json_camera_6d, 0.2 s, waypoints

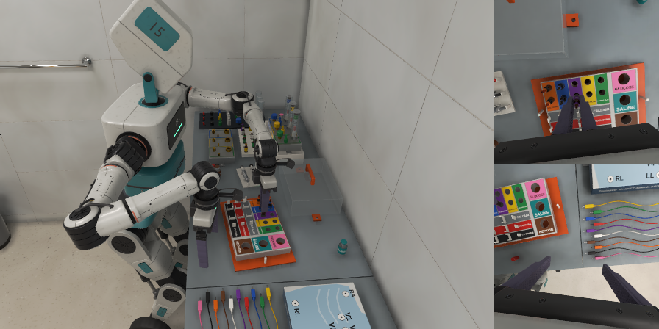R -112 239 1088, -2 82 58, -13 57 -81, 128. L 62 157 1366, -2 81 58, 20 57 -80, 15. Base. Camera 994, 2 -82 -58
{"right": {"position": [-0.112, 0.239, 1.088], "rotation": [0.991, 0.094, -0.098, -0.134, 0.570, -0.810], "gripper": 0.128}, "left": {"position": [0.062, 0.157, 1.366], "rotation": [0.979, -0.102, 0.174, 0.201, 0.572, -0.795], "gripper": 0.015}, "base": [0.000, 0.000, 0.000]}

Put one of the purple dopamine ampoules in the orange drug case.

{"right": {"position": [-0.112, 0.239, 1.088], "rotation": [0.991, 0.093, -0.097, -0.134, 0.570, -0.810], "gripper": 0.128}, "left": {"position": [0.063, 0.163, 1.371], "rotation": [0.978, -0.107, 0.181, 0.209, 0.571, -0.794], "gripper": 0.012}, "base": [0.000, 0.000, 0.000]}
